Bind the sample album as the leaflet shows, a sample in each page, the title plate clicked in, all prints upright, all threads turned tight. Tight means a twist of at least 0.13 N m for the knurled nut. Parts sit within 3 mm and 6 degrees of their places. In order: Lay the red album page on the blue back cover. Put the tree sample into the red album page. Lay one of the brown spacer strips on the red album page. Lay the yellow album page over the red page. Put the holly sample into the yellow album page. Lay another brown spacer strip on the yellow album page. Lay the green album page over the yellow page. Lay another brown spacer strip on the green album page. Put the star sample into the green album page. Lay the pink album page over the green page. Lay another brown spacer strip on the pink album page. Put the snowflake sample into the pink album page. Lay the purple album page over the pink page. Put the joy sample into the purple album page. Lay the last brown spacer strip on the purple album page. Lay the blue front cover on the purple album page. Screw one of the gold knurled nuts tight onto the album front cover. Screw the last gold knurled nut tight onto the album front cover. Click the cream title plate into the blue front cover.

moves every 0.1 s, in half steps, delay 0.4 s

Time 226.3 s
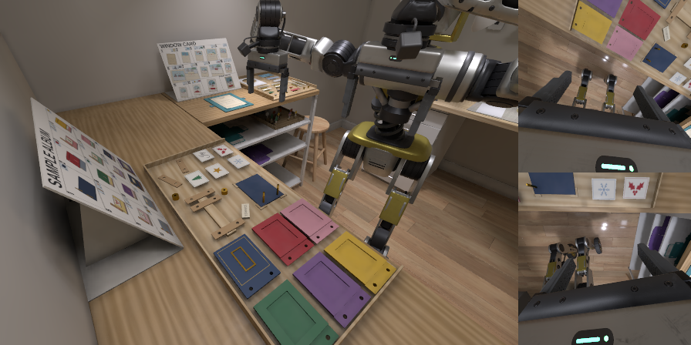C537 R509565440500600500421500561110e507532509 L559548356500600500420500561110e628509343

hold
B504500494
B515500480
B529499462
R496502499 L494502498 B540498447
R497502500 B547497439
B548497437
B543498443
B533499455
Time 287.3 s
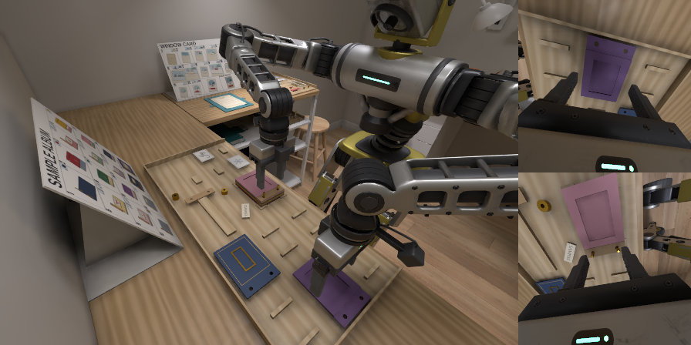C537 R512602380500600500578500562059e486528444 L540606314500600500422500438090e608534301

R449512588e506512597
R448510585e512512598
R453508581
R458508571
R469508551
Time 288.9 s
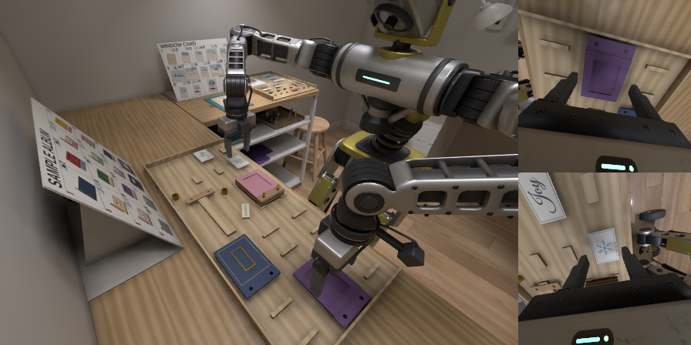C537 R487606422500600500578500562059e489533491 L540606314500600500422500438090e608534301

R500508500
R500502500
hold
R500500500500502500488
hold
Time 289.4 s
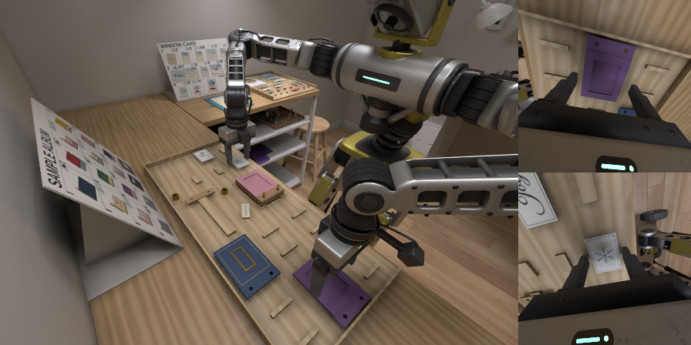C537 R487614422500600500578500562059e488536490 L540606314500600500422500438090e608534301

R500500500500500500500
hold
R500496500
R501480498
R503464495e503482504
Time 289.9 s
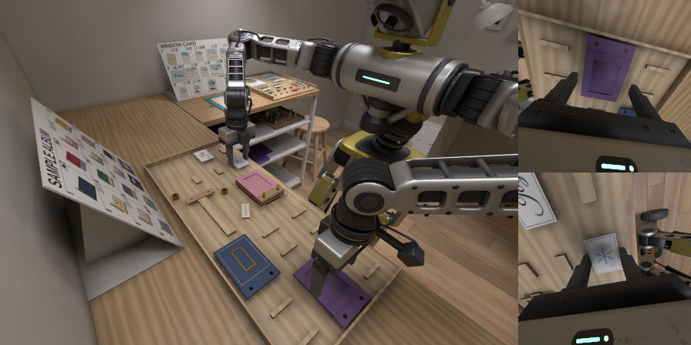C537 R487615422500600500579500562050e488536490 L540606314500600500422500438090e608534301

R512464479e496478482
R522472457
R532486433
R541496418
R546502409
R545502411
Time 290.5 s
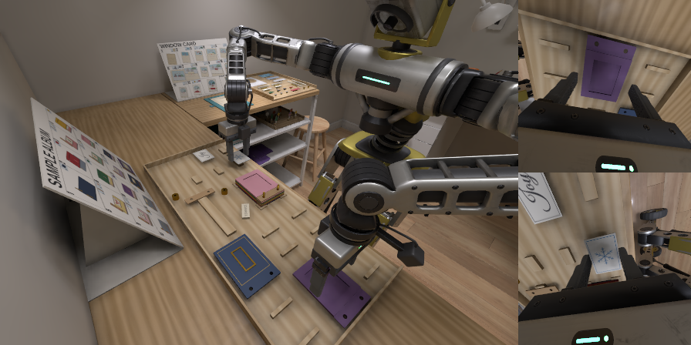C537 R488610421500600500579500562050e488533489 L540606314500600500422500438090e608534301

R538502423e497494414
R530504441e502496430
R519508462
R511516481
hold
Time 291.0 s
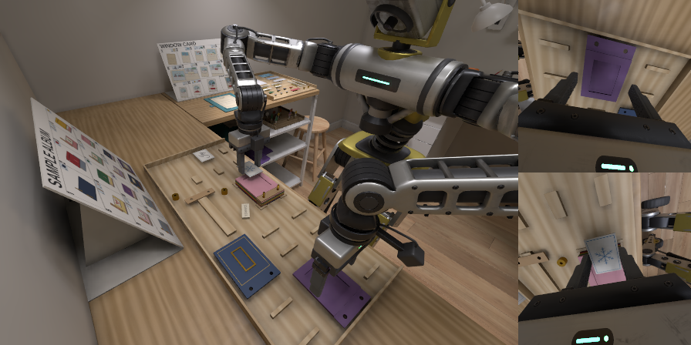C537 R498607401500600501579500562050e483531466 L540606314500600500422500438090e608534301

hold
hold
R500502500 L500518500
R500504500 L500536500
R500504500 L502540501
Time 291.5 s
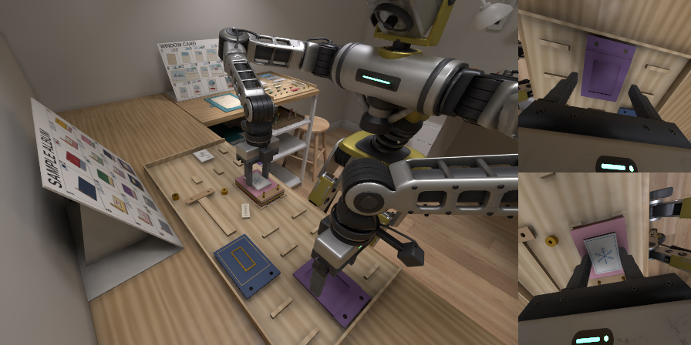C537 R503610390500600500579500562050e484531455 L540606314500600500422500438090e608534301

R500502500 L500530500
R500502500 L500520500
hold
hold
R500500500500500500509 L502500501500500500490
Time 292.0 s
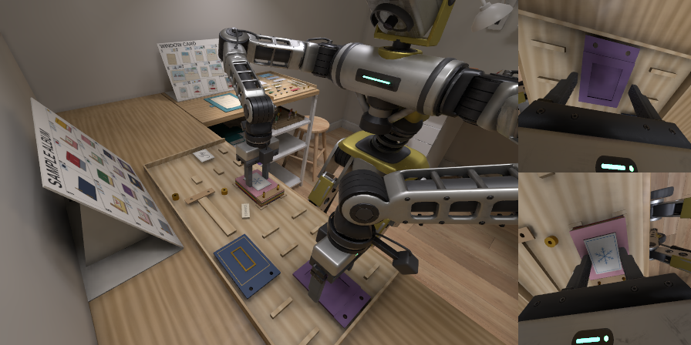C537 R503610390500600500579500562050e484532455 L540612314500600500422500438090e607536301

hold
hold
hold
R500498500 L500498500
R497486501 L500482500
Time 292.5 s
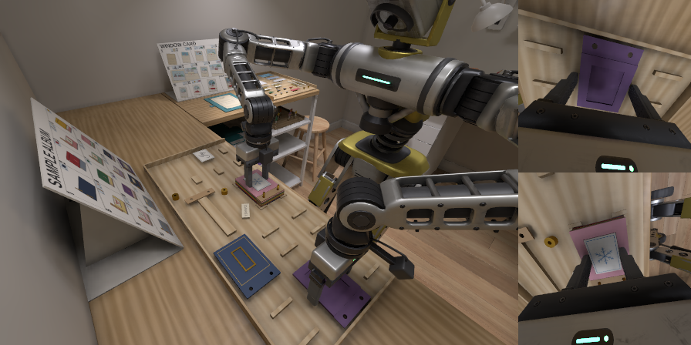C537 R503610390500600500579500562059e484532455 L540614314500600500422500438084e607537301

R493474505 L498462503
R479478518 L490446517
R463490534 L483446534
R442498550 L472464558
R430500560 L464486574
R425500566 L460498585
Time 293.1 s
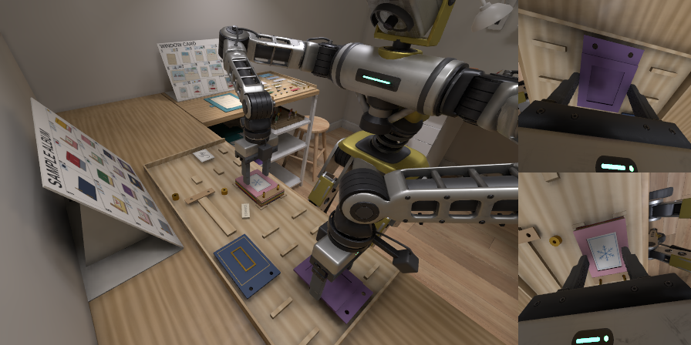C537 R502607390500600500579500562059e484531456 L540609315500600500422500438084e608536300

R421500568e510502572 L457502590e430492527
R421498568500498500500e512500564 L455502594
R422498566 L455502594
R424500567 L455502594
R424500567 L455502594
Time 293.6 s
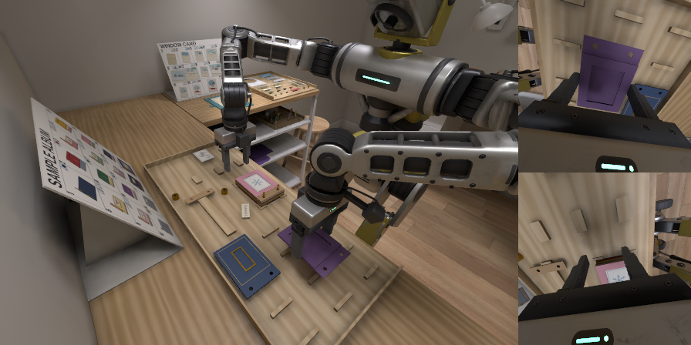C537 R486606405500600500579500562059e484532472 L531603332500600500422500438084e597532304

R429500561 L457502593
R439500553 L457502593
R455500539 L456502592
R470498525 L456502592
R484498512 L460502585
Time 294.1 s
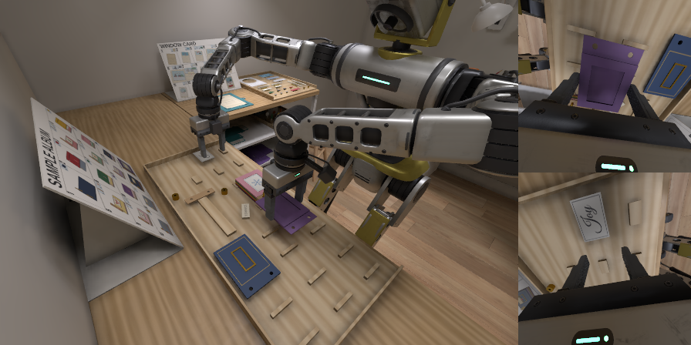C537 R465606423500600500578500562059e488533488 L519603358501600500422500438084e578532315

L465502575
L474500554
L483500534
L491500516
hold
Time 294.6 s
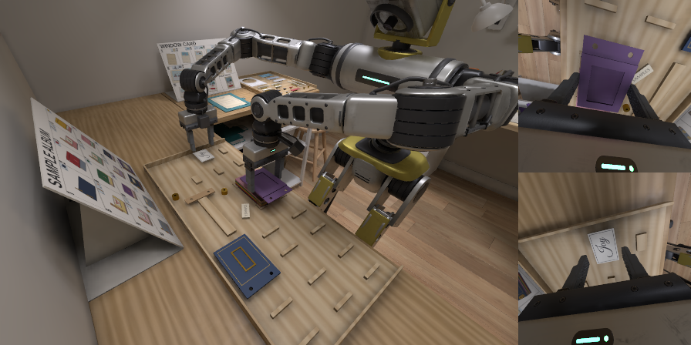C537 R456606431500600500578500562059e489535493 L508604381501600500422501438084e561534332

hold
hold
R500516500 L500508500
R500528500 L500514500
R500534500 L500520500
R500528500500502500500e496502491 L498520499
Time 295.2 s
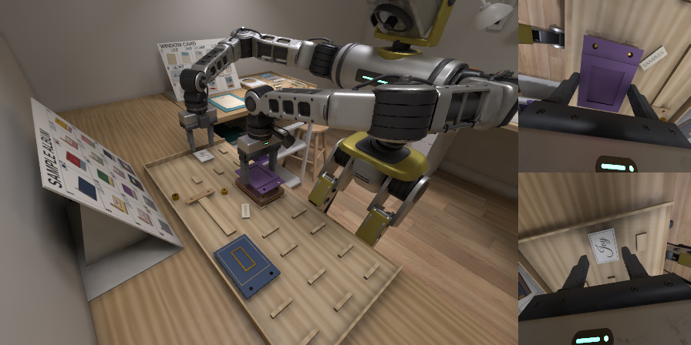C537 R456606431500600500578500562059e489535493 L505604388500600500422500438084e557535340

R500522500 L500518500
R500516500 L500516500
R500512500
R500506500 L500504500
hold
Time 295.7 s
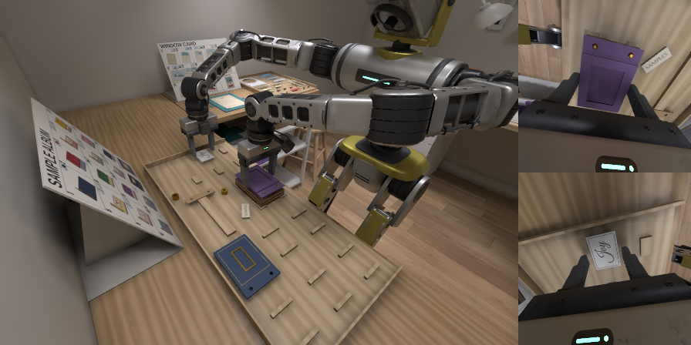C537 R456611431500600500578500562059e489536491 L505607388500600500422500438084e557537340

R500500500500500500488 L500502500500502500510
L500500500500500500508
L500500500
hold
R500496500 L500496500
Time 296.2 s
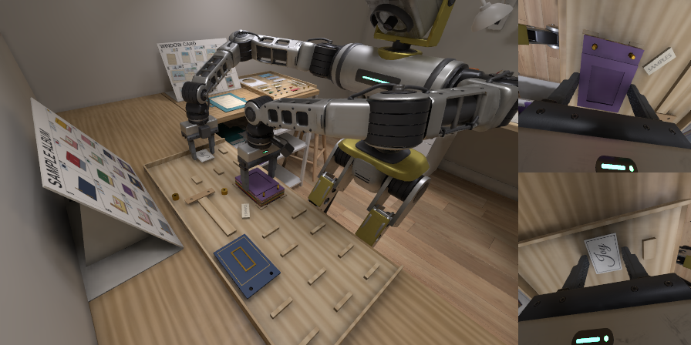C537 R456615431500600500579500562059e488537491 L505610388500600500422500438084e556539340

R503482499 L499482497
R505464496 L499466493500500500460
R517460486 L497464476500500500460
R531466474 L496472454500500500472
R548480458 L491486429e522488464
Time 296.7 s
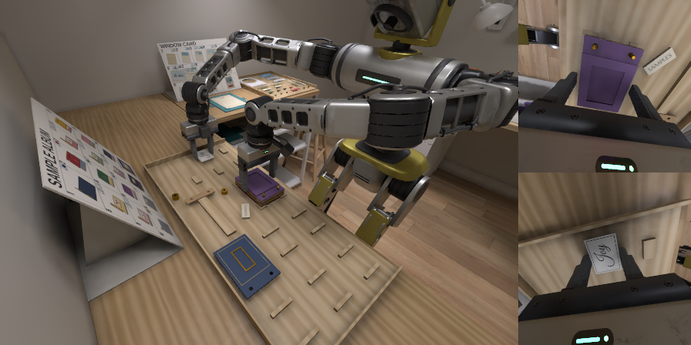C537 R456614431500600500579500562050e488537491 L505610388500600500422500438092e556539340

R559488448 L489496412e523492463
R567496441 L489502400
R572500437 L488504397
R576502437e486490447 L489506396
R576502437e487488440 L489508396
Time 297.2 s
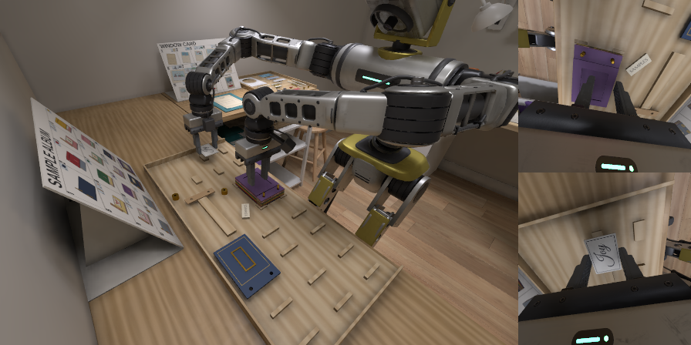C537 R463606425500600500579500562050e488534490 L504603379500600500422500438035e560534335

R575502434e489490434 L489510396
R574502436e491494429 L488510397
R571500439500498500500e494496433 L489508405
R566500443e497494435 L491506417
R554502452 L493504439
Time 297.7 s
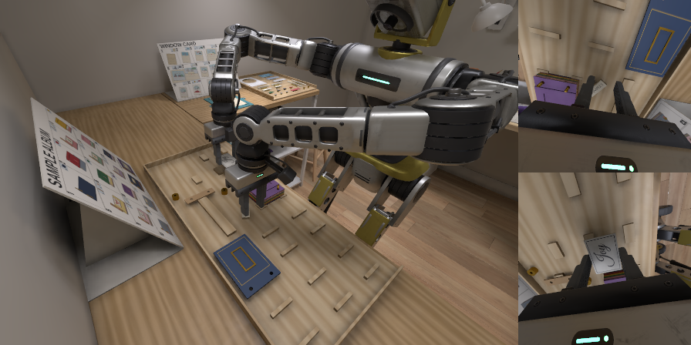C537 R481606409500600500579500562050e485531478 L501604352500600500422500438035e567536325

R544504462 L496502459
R527510476
R514514487 L498500495
R505512496
hold
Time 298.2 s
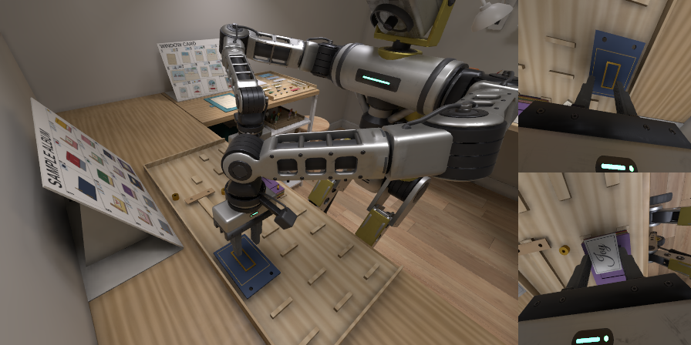C537 R499606393499600500578500562050e484530460 L498606328500600501422501438035e569539322

hold
hold
R500502500
R502504501500502500500
hold
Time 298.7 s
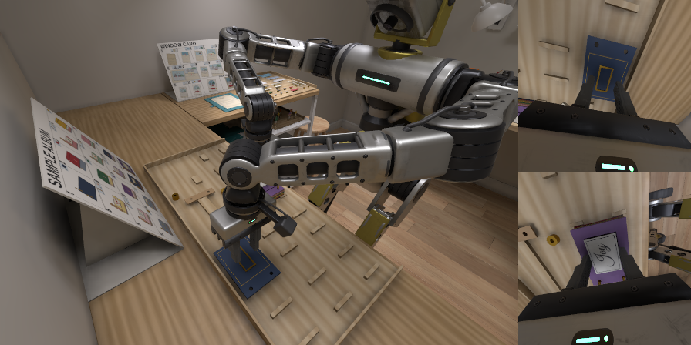C537 R503609389500600500578500562050e484531455 L498606326500600500422500438035e569539322

R500502500500500500509
hold
hold
hold
R500496500
R498482499
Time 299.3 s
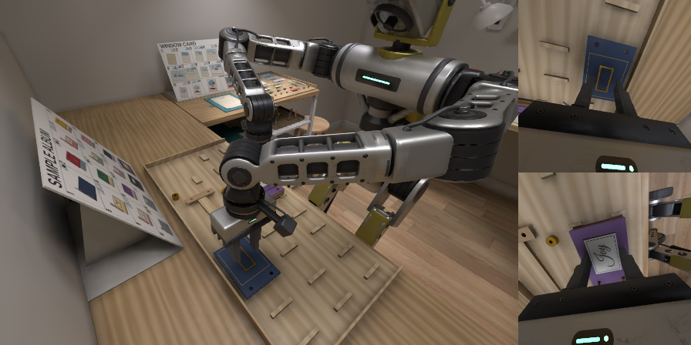C537 R504609390500600500579500562050e484531455 L498606326500600500422500438035e569539322

R490466497500500500534
R472468493
R449480485
R428496478
R413506472
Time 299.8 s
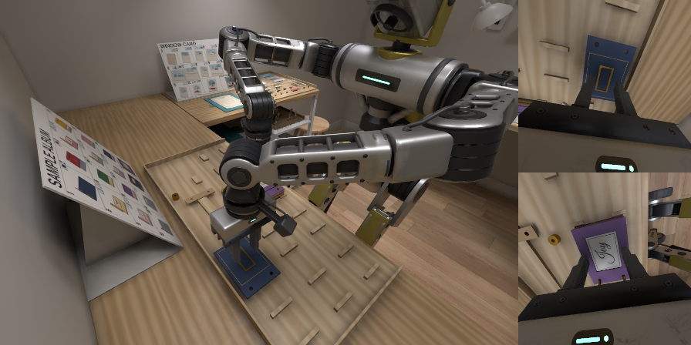C537 R503607389500600500579500562061e484531455 L498606326500600500422500438035e569539322

R402510471
R399508471e502514471
R407508474e504512468
R420508476e505514466
R439506482
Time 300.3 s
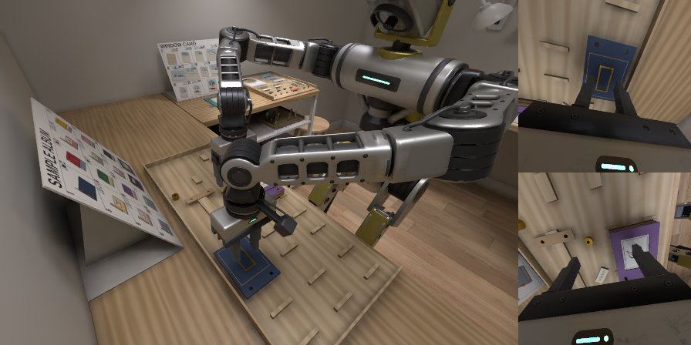C537 R486604384500600500579500562093e484531455 L498606326500600500422500438035e569539322

R459504487
R481502494499498502500
hold
hold
R500518500
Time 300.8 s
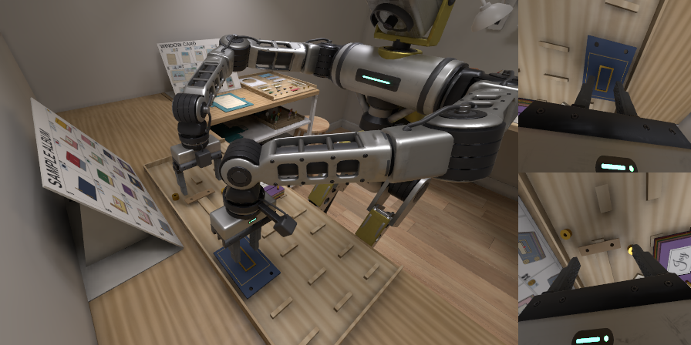C537 R465606379500600500579499562093e485535446 L498606326500600500422500438035e569539322

R500536500500502500500
R500542500
R500532500
R500520500
hold
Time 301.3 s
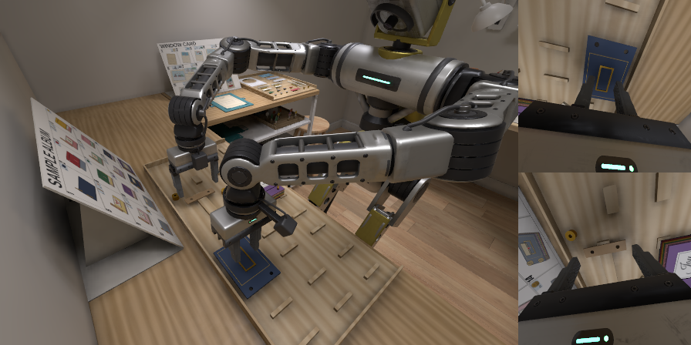C537 R463608378500600500578500563093e485536445 L498606326500600500422500438035e569539322

R500502500
R501500498500500500489
hold
R500500500
hold
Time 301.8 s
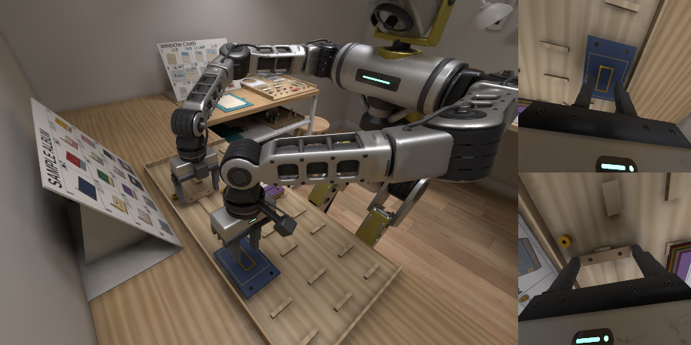C537 R463614378500600500579500562093e485540444 L498606326500600500422500438035e569539322

R500498500
R500482500
R504462500
R520448502
R537446503
R561464502
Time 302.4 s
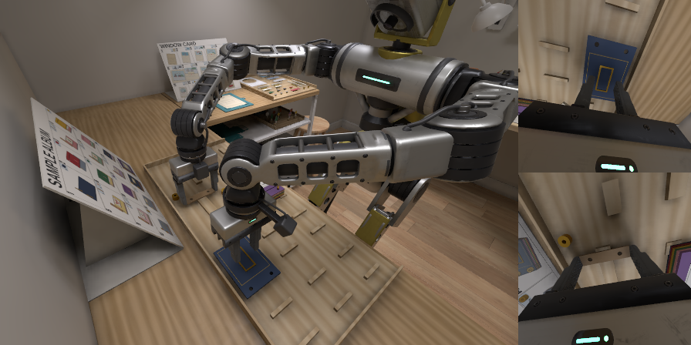C537 R463614378500600500579500562085e485540444 L498606326500600500422500438035e569539322

R581486502
R594500504e501482507
R598502504e503482499
R604504503
R601504503
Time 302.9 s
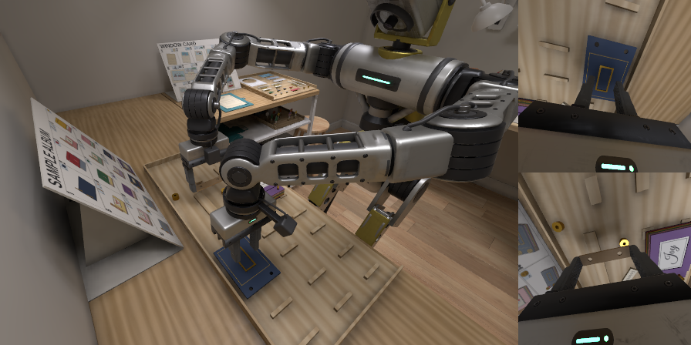C537 R473603378500600500579500562085e485533447 L498606326500600500422500438035e569539322

R592504503
R580502503
R561502502
R540500502
R519500499
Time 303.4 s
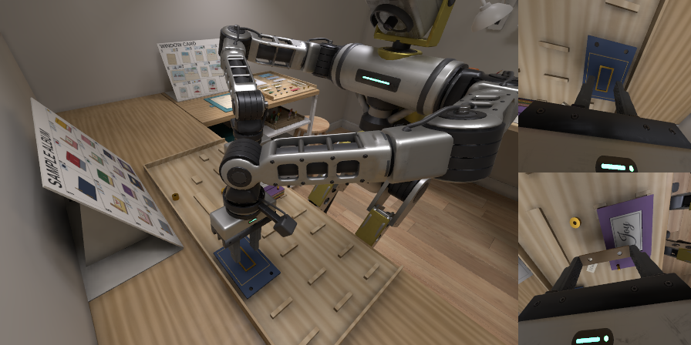C537 R500604379499600500579500562085e485529447 L498606326500600500422500438035e569539322

hold
R500500500
hold
R500502500 L500502500
R506506494 L500512500
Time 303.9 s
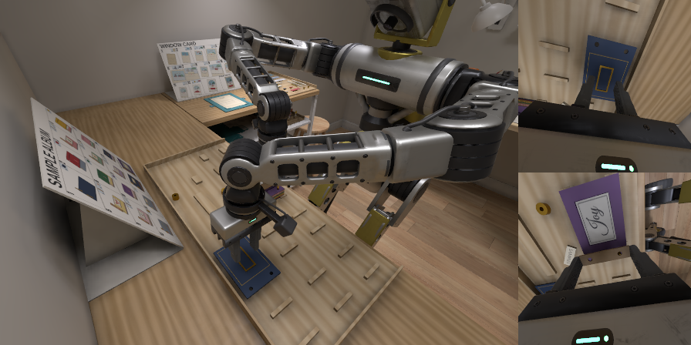C537 R511604379500600500579500562085e486529444 L498606326500600500422500438035e569539322

R511512488 L500524500
R509516489500498500500 L500528500
R503518495 L501526498
R500520500 L500520500
R499518502 L500516500
R500512500 L500510500
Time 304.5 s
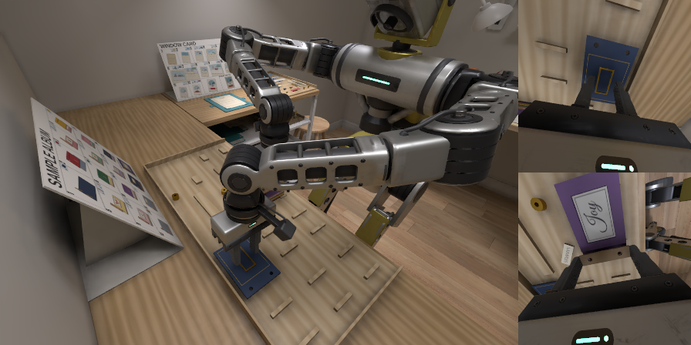C537 R513605378500600500579500562085e487529442 L498608326500600500422500438035e569541322

hold
R500502500
R500500500500500500510 L500500500500500500488
R500500500500500500509
hold
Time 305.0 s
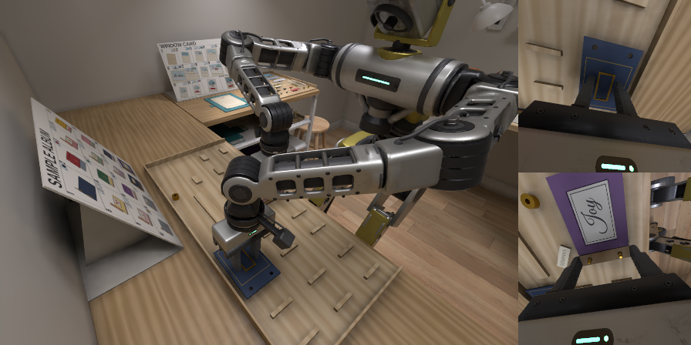C537 R513610378500600500578500563085e487532441 L498614326500600500422500438035e568543323

hold
R500496500
R500480500
R497462501e502472508
R490460501500496500500e501474510
R479468500500490500460
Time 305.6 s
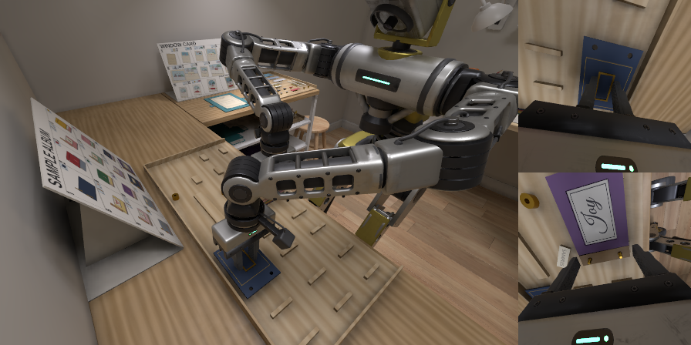C537 R513610377500600500578500563094e487532440 L498614326500600500422500438026e568544323

R460484498500478500460
R441498499500468500460
R431504501500464500471
R429504500500462500500
R429504500500460500500
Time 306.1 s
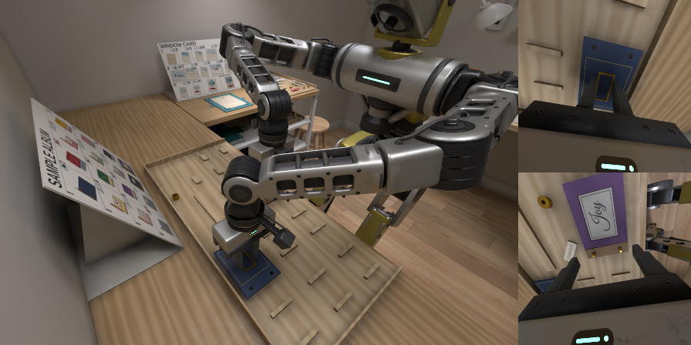C537 R511602378500600500576500565089e487527443 L498613326500600500422500438026e568543323

R429504500500460500500
R429504500500462500500
R429506500499462502500 L500496500
R429506500499460502500 L500480500
R429506500500460500500 L500460504
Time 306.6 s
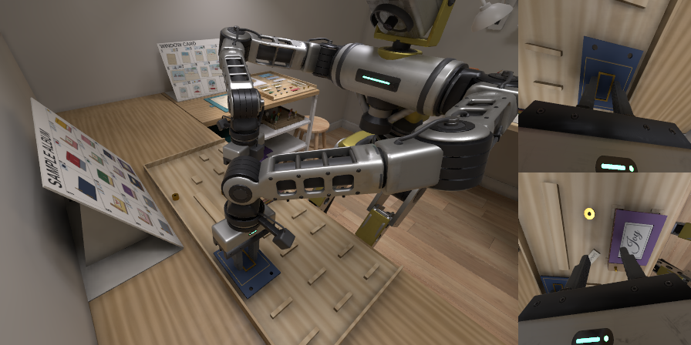C537 R495602377500600500554500584054e485531447 L498614326500600500422500438026e568543323

R430504498500460500500 L502448522
R430506498499460502500 L506448542
R428506499501460503500 L509466567
R429506500502462501500 L510486585
R430506498500462500500 L511500600
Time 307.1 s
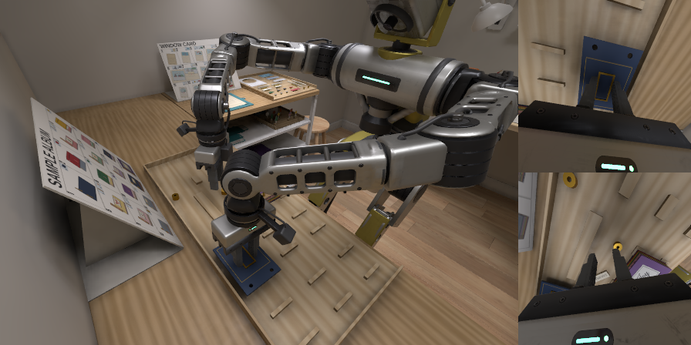C537 R474604378501600500518500598029e485534448 L498609326500600500422500438026e569541322

R432506499499462502500 L511502604
R443504500499468502500 L511504607500500500500
R457502499499476502500 L511504607
R478502499499486502500 L511502607
L512502605
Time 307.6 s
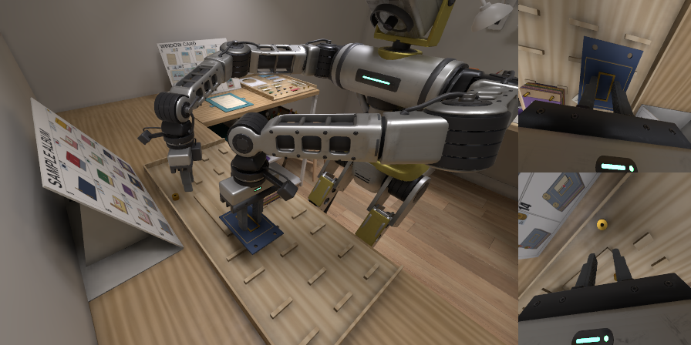C537 R456605377501600500482500598029e486539441 L500602344500600500422500438026e568536323

R497500501 L513502596
L510502585
L506502563
L504502541
L503500520
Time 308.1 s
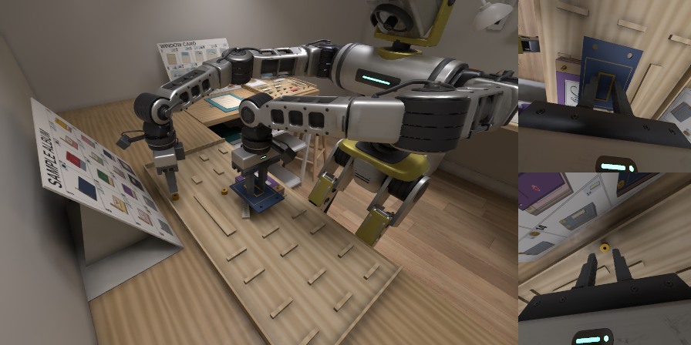C537 R447606377500600500464500593029e488542436 L503603373500600500422500438026e561535332

L501500507
hold
hold
R500512500 L501506498
R500524500 L501514498500502500500
